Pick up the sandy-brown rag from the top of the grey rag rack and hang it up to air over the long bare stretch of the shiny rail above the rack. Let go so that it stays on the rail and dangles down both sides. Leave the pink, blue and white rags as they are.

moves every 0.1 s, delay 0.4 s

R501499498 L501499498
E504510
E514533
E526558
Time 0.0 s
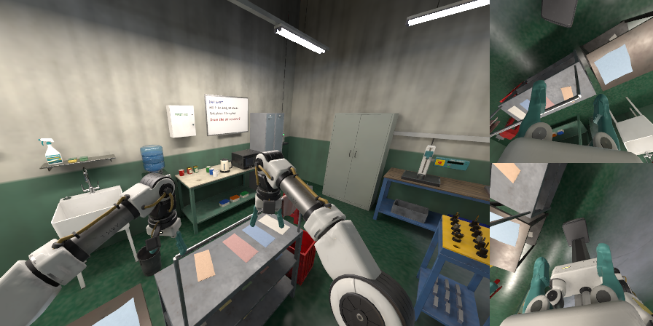C517 R518584355500600500600500494072e548568291 L446596342500600500400500506072e416574274 E504517

E531570
E527561
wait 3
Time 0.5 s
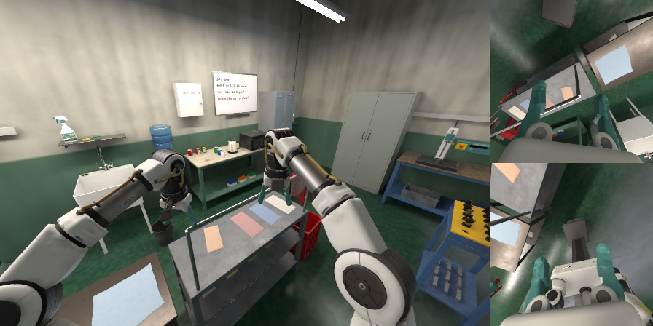C529 R529579354500600500599500485072e553563287 L456592346500600500401500515072e421569282 E509529

hold
hold
hold
hold
R501500498 L501500499
R501503498e500504501 L501502499e501503501
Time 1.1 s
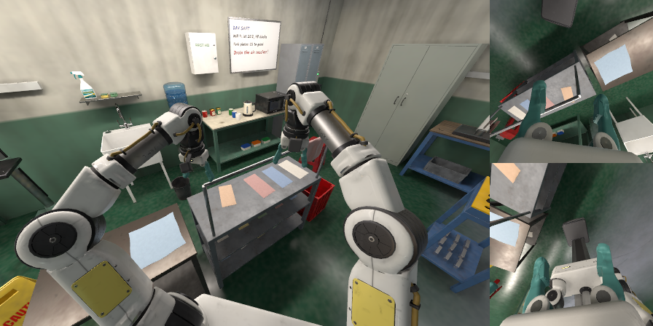C536 R536576353500600500598500480072e556560285 L463588350500600500402500520072e424566288 E512536

R501507498e500508501 L501506498e501507501
R501510498e500513501 L501510498e500512500
R501514499e500516501 L501514498e500515501
R501518499e500519501 L501518498e500519501
R501522498e501520499 L501521498e500521500
R501525498e502520498 L501524499e499523500
R501525498e502520498 L501525498e499523500
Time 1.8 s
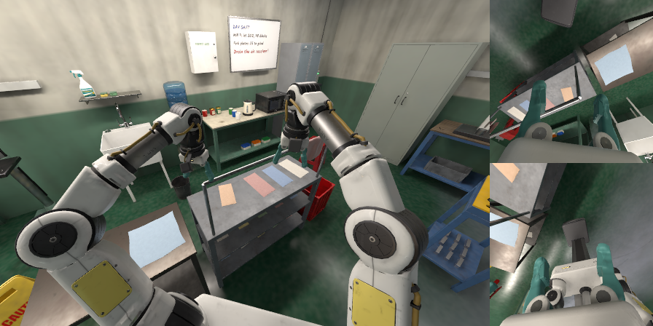C536 R536577353500600500598500480072e557559285 L464589350500600500402500520072e424565288 E512536

R501522498e500521499 L501522498e499522500
R501520498e500522501 L500520498e500522500
R501520498e500522501 L500519499e501521501
R501520498e500522501 L501520499e501521501
R501521498e500522500 L501521499e500522501
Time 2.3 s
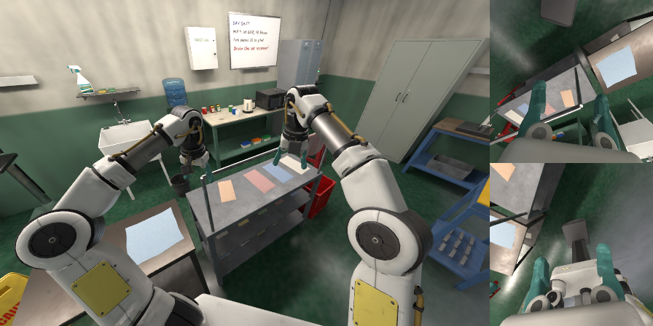C536 R536578353500600500598500480072e557559284 L464590350500600500402500520072e423566288 E512536

R501520498e500523501 L501521498e500522500
R501521498e500523501 L501521498e500522500
R501521498e499523501 L501520498e501522500
R501522499e500523501 L501521498e500523501
R501521499e500522501 L501521499e500522501
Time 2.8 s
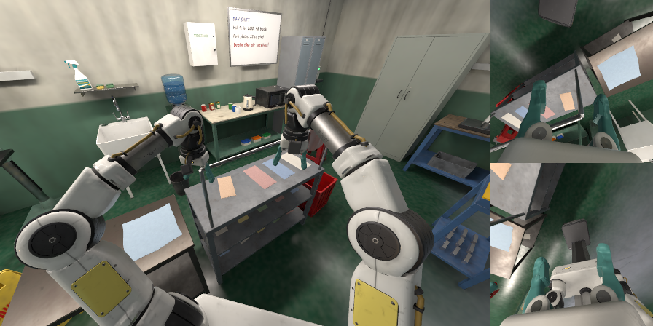C536 R536578353500600500598500480072e557559284 L463590350500600500402500520072e423566288 E512536

R501520498e500522501 L501520499e500521501
R501521498e500521500 L500521499e500521500
R501521498e500521500 L500521498e500521500
R501520498e500522501 L501520498e500521500
R500520498e500523501 L501519498e501521501
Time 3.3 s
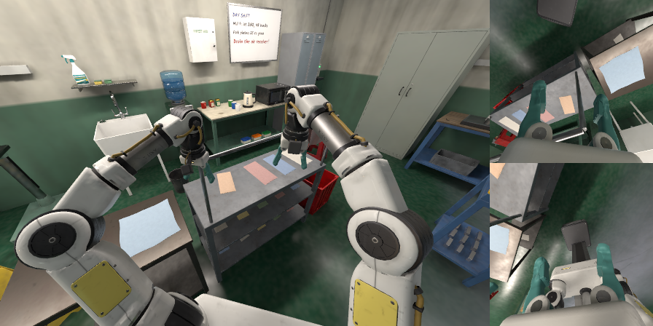C536 R536578353500600500598500480072e557559284 L464590350500600500402500520072e423566288 E512536

R501521499e500522501 L501521499e500522501
R501521499e500522501 L501521499e500522501
R501520499e500522501 L501519499e501521500
R501520498e500522500 L501519498e501521500
R501521498e500522500 L500521498e500522500
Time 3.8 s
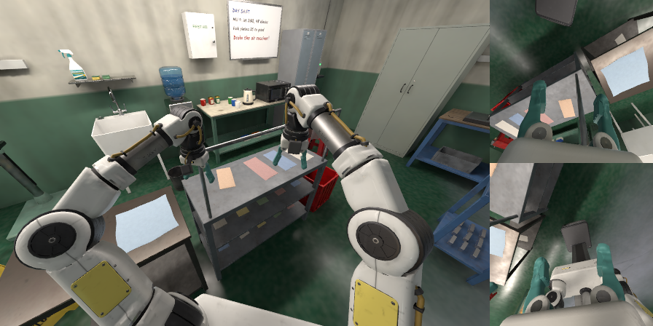C536 R536578353500600500598500480072e557559284 L463591350500600500402500520072e423566288 E512536

R501521498e500522500 L500521498e500522500
R500521499e500522501 L501520499e500522501
R500520499e500522501 L501519499e501521501
R501520498e500522501 L501520499e500521500
R501520498e500522501 L501520498e500522500
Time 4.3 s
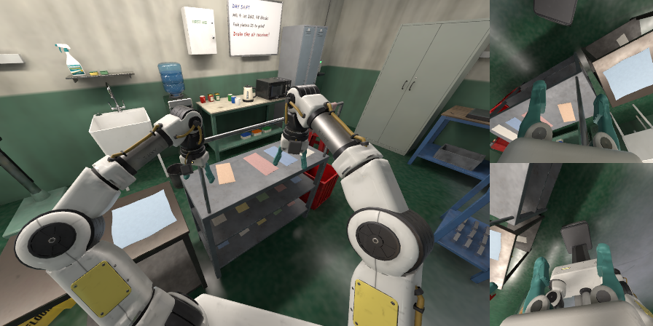C536 R536578353500600500598500480072e557560284 L463590350500600500402500520072e423567288 E512536

R501520498e500522501 L501521498e500522500
R501520499e500522501 L500521499e500521500
R501520499e500521500 L500520499e500521500
R500519498e499521501 L501518499e501520501
R500516498e498523503 L501515498e502520501
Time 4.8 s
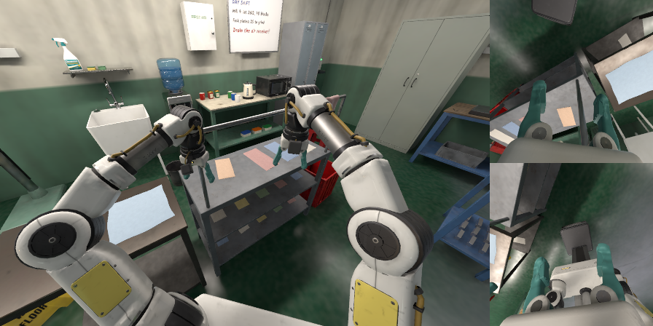C536 R536578353500600500598500480072e557559284 L464590350500600500402500520072e423566288 E512536

R501511498e498521504 L501511498e503517501
R501507499e499513503 L501507499e502510501
Re499505501
hold
hold
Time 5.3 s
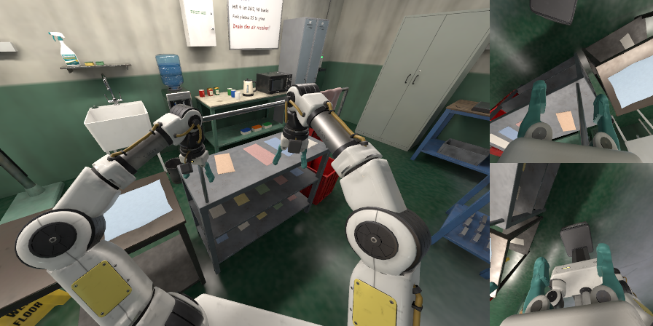C536 R536577353500600500598500480072e557560285 L463589350500600500402500520072e424566288 E512536

R503501498 L509504505503494500496
R505501497 L518508512505488499492
R508502496e508498496 L524511518507484498500
R511503496e511498494 L524512521508482498487
R514504495e513497493 L523513523509481498500
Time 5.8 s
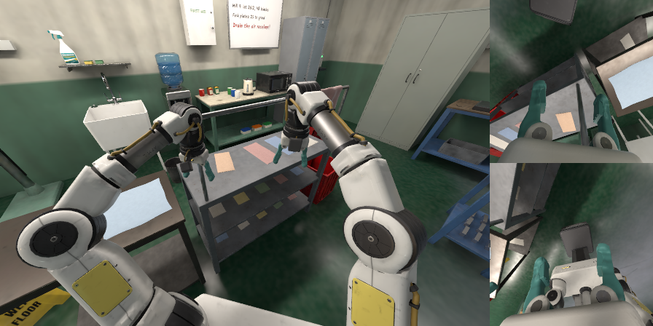C536 R537577353500600500598500480072e557560285 L465589351500600501402500517072e425566288 E512536

R516504494e513497491 L521514524509481497492
R517504493e514498491 L518514525509481497500
R518504493e514499491 L515514526509482497495
R518504493e514499492 L512514527510482496500
R516504493e513500493 L510514527510481496495
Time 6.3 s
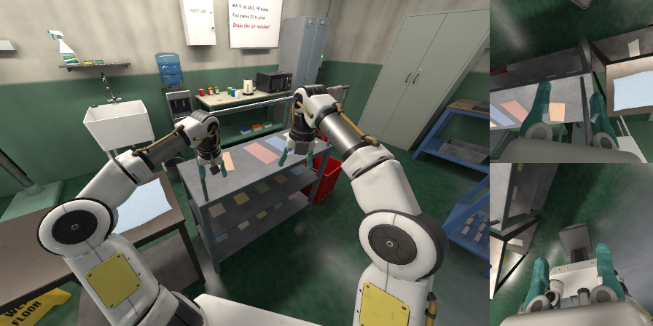C536 R543579351500600500598500480072e562559281 L477597364501599515401503483054e431563292 E512536

R514504494e512500494 L507514528510481496500
R512504495e509500495 L505514529510482496495
R509502496e507501497 L503514530510482495500
R506501497e506502499 L501515530510482495494
R503500498e504502501 L499515531511482495500
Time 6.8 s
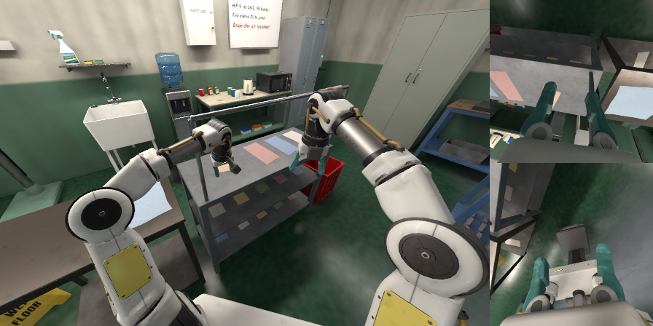C536 R551581349500600500598500480072e568558277 L482604378499595530412513454040e437563297 E512536

L497515531511482495495
L495515531511482495500
L494515531511483494495
L493515532512483494500
L491515532512483494494
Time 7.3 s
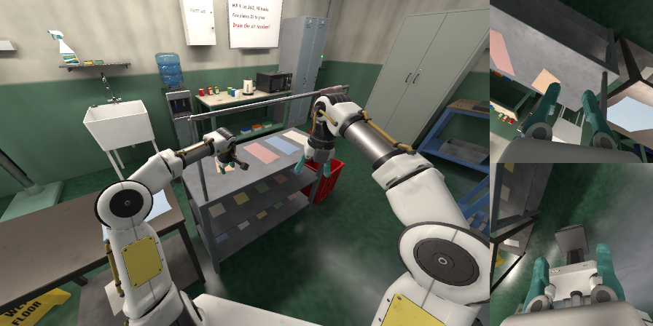C536 R553582348500600500598500480072e571558276 L481612394494590544432529432028e441565304 E512536

L490515532512483494500
L489516532512484493494
L489516531513485493500
L488515531513485493497
L487515531513485492500
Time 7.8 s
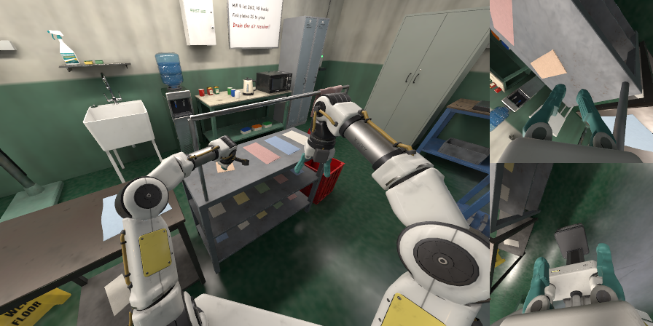C536 R553582348500600500598500480072e571558276 L477620409488582556456546423017e445570311 E512536

L487516530514485492493
L487516529514486492500
L487515528514486492500
L487514528515487491500
L488514527515488491500
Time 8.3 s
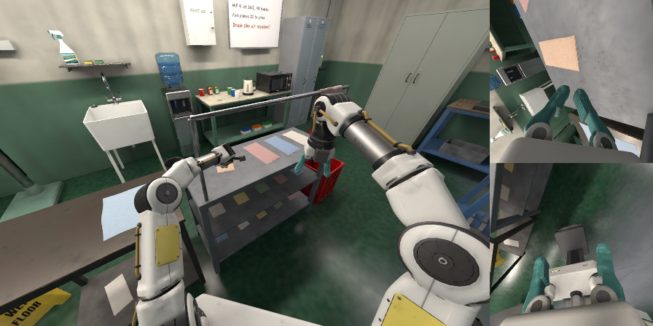C536 R553582348500600500598500480072e571558276 L471629427481569570487569428000e448579319 E512536

L491514524514489491500
L493512519512491492500
L496506511508495495500
hold
L500499499502499500500
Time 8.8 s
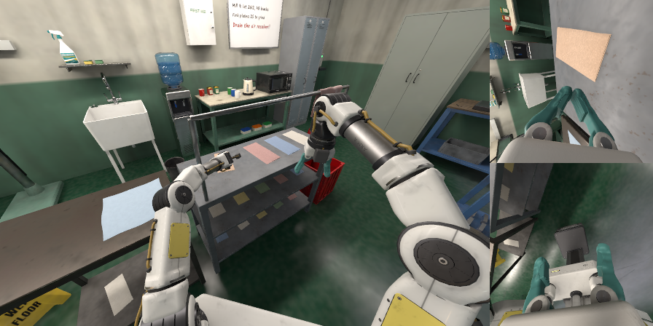C536 R553582348500600500598500480072e571558275 L465636440475557579510582444000e453589326 E512536

hold
hold
hold
hold
hold
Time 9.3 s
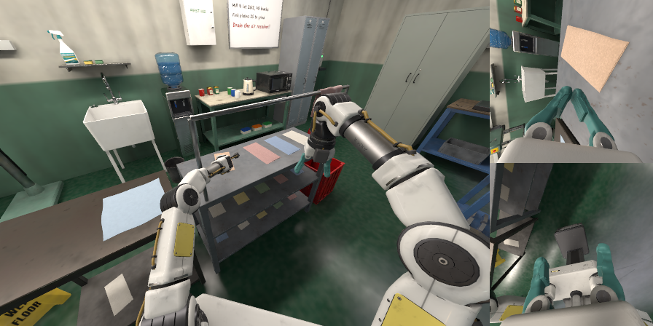C536 R553582348500600500598500480072e571558275 L464638443473552581516586451000e454592328 E512536

R500499497 L499498498
hold
hold
R501499498
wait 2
L498507505501500501500
L497516511502500501500
L496525516503500501500
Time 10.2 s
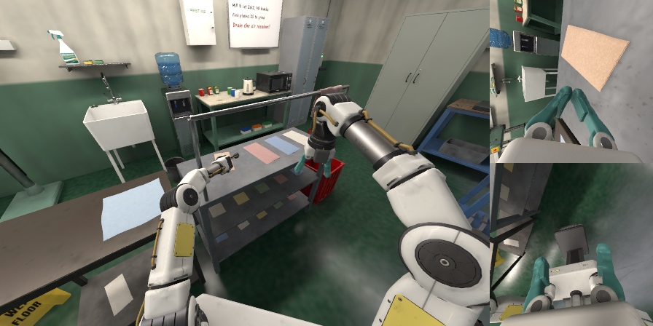C536 R553582347500600500598500480072e571558275 L464638443473552581516586451000e454592328 E512536

L496528516
L497527512502500501500
L498523507502500501500
L499517504
L499513502502500500500
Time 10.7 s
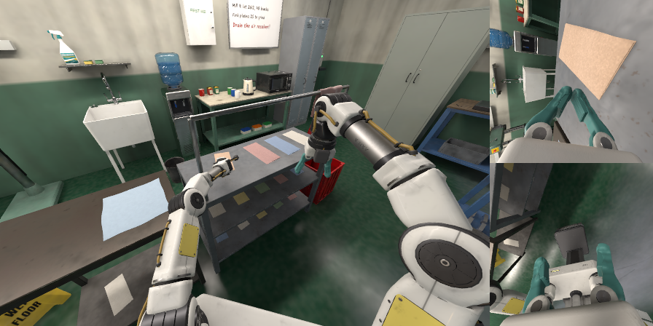C536 R553582347500600500598500480072e571558275 L462647449472549582515587453000e458604331 E512536

L500511500
L500509499
hold
L500501498
hold
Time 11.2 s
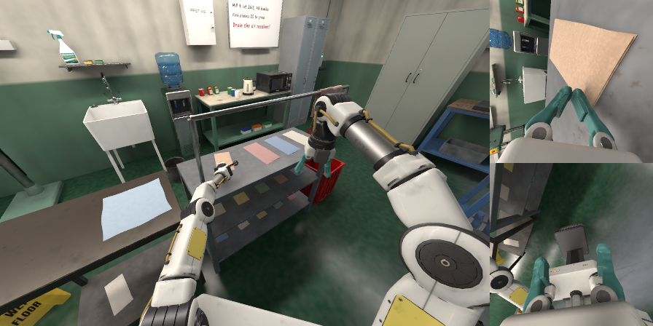C536 R553582347500600500598500480072e571558275 L461657452472547584515588455000e462615333 E512536

hold
L505501490
L509501480499499500500
L511501470499497500500
L513501464499497500500
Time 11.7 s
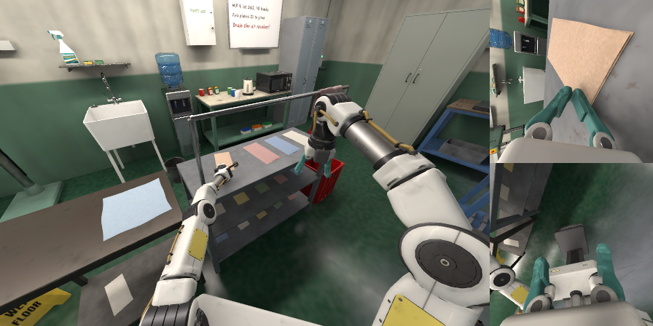C536 R553582347500600500598500480072e571558275 L462657452472547584515588456000e463616333 E512536

L514501461500497500500
L516501460499496500500
L516501460499496500500
L516501461499496500500
L516501461499496500500
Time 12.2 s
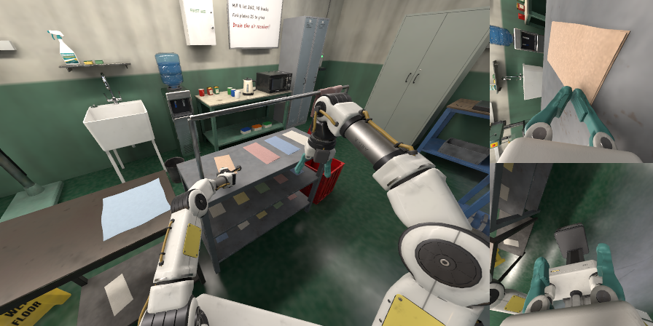C536 R553582347500600500598500480072e571558275 L468657436469546583517589457000e458597330 E512536

L516501461499496500500
L515501462499496500500
L515501464499496500500
L512501470
L510500476500498501500
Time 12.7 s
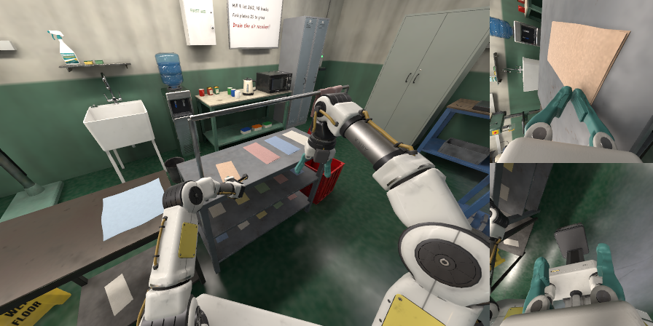C536 R553582347500600500598500480072e571558275 L476657419464547581519588457000e459585325 E512536

L511492482503498502500
L515485486506498503540
L523484484509498504540
L530489481511498506540
L533498480513497507540
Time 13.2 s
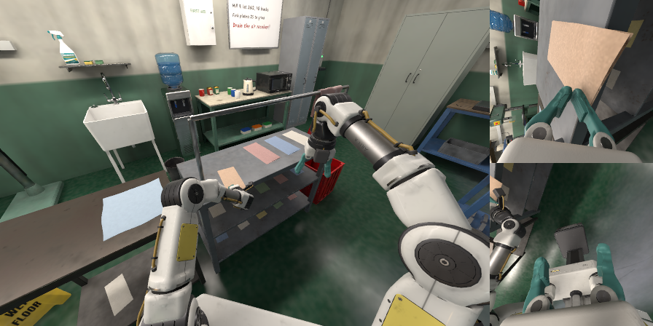C536 R553582347500600500598500480072e571558275 L482656405461545580520589459000e462580322 E512536

L531506484515497508540
L521515491515497508540
L510519497513498507526
L503514499508499505500
hold
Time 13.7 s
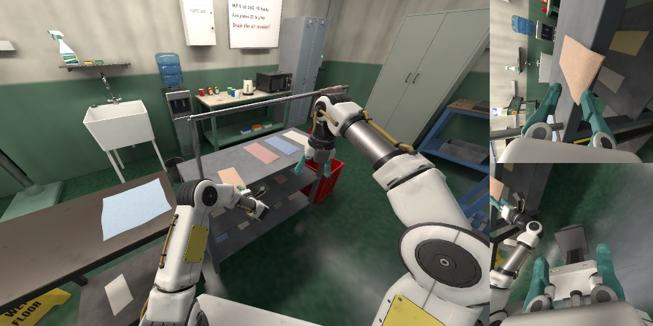C536 R553582347500600500598500480072e570558275 L497654397453522586511598481050e473584324 E512536

hold
hold
hold
L493499503500503500500
L486499508500506500500
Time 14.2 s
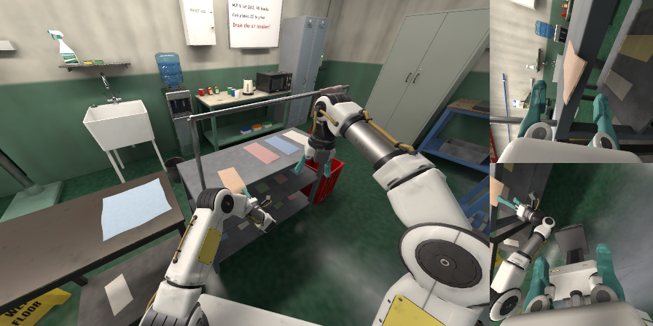C536 R553582347500600500598500480072e571558275 L499659397451511587505599490071e480593327 E512536

L483499513500506500500
L484499515500505500500
L487499515
L491499513500502499500
L495499508
L498499502
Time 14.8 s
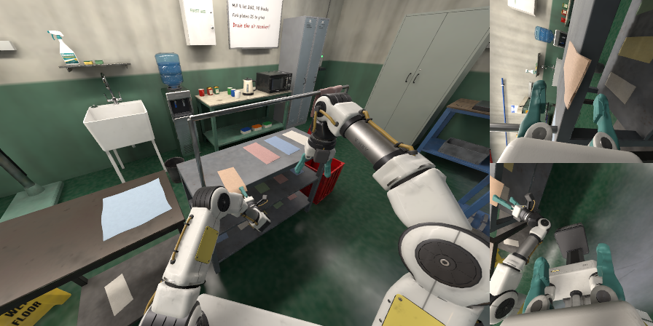C536 R553582347500600500598500480072e571558275 L494659401457511590504599490071e476591327 E512536

hold
L500499499500500500460
L500499499500500500460
L500499499500500500460
hold
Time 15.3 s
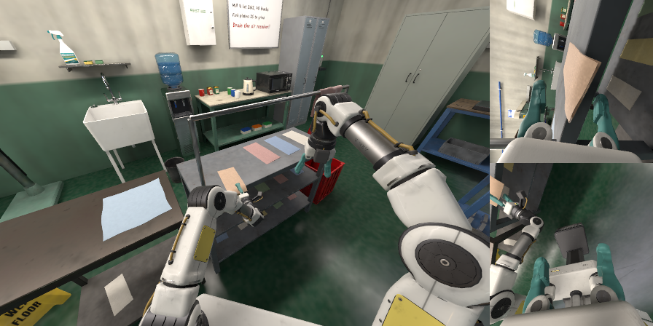C536 R553582347500600500598500480072e571558275 L491659405459511591505599490071e474591327 E512536

hold
L500499499501500500460
L500499499501500500468
hold
hold
hold
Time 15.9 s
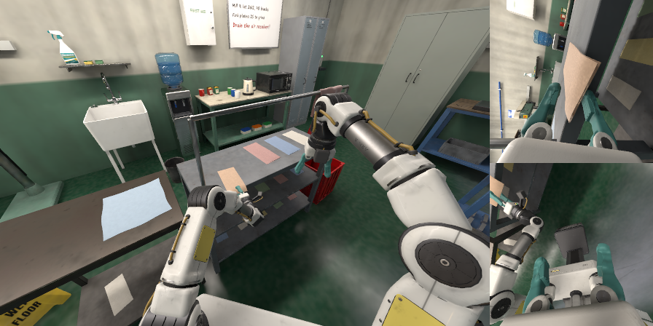C536 R553582347500600500598500480072e571558275 L491659405459511591505599490031e474591327 E512536

L499497500
L498489501
L498479503
L497468507
L495460511
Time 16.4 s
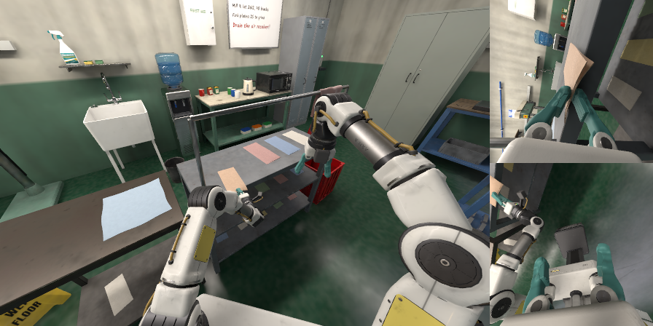C536 R553582347500600500598500480072e571558275 L491659405459511591505599490002e474591327 E512536

L492455514
L492453516
L492453517
L492455517
L492460516
